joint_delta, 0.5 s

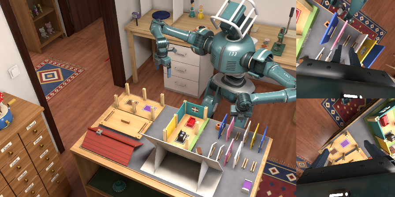R joints 123 58 -104 111 -69 97 -118, 400 -257 296, 0 1 -100, 18 98 1, 110. L joints 102 68 -103 114 -71 90 -102, 358 278 175, -23 -15 -96, -55 84 0, 24. Torso joints 432. Base. Camera 1546 820 1419, -52 -56 -65, -69 72 -6

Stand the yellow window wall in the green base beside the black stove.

R500500500500500500500500 L470562502417466595195500
